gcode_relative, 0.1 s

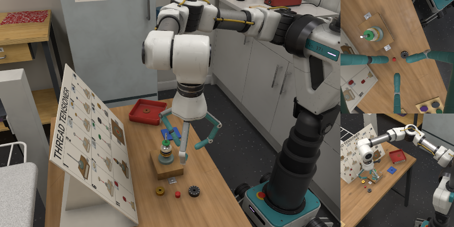R 585 55 113, 0 0 -100, -37 93 0, 41, tips 0 -27 168, 24 14 168, -23 13 167. Camera 867 518 640, -36 -73 -58, -90 44 1

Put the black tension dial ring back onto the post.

G91 G1 X-1.1 Y6.6 Z-17.3 A0.0 B0.0 C0.0 S41.6
